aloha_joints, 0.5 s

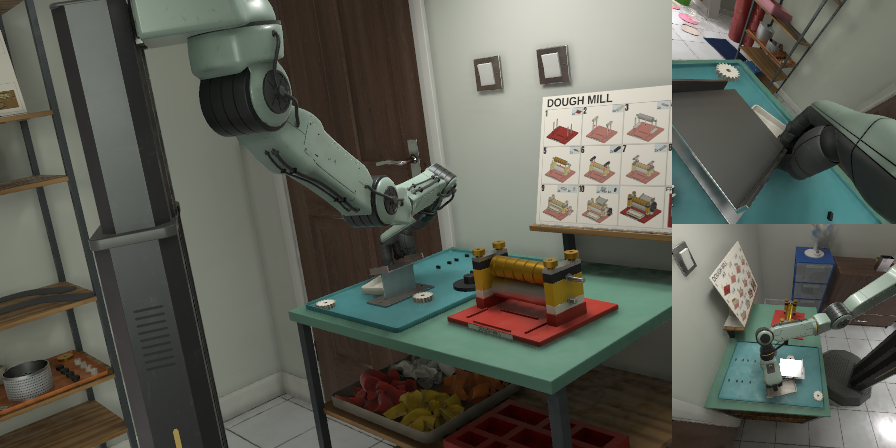R joints -48 48 44 37 -90 -87, 427 570 790, -1 0 -100, -71 71 1, 0, tips 20 48 148, 31 65 150, 8 65 149, -13 48 75. Torso joints 577. Base. Camera -1 -1158 1300, 16 97 -20, 97 -19 -16
[-0.834, 0.835, 0.761, 0.654, -1.564, -1.513, 0.00, 0.020, 0.048, 0.148, 0.031, 0.065, 0.150, 0.008, 0.065, 0.149, -0.013, 0.048, 0.075, 0.577, 0.000, 0.000, 0.000]

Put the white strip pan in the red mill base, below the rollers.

[-0.834, 0.842, 0.734, 0.654, -1.548, -1.526, 0.00, 0.023, 0.071, 0.138, 0.028, 0.052, 0.144, 0.007, 0.055, 0.144, -0.013, 0.050, 0.070, 0.615, 0.000, 0.000, 0.000]
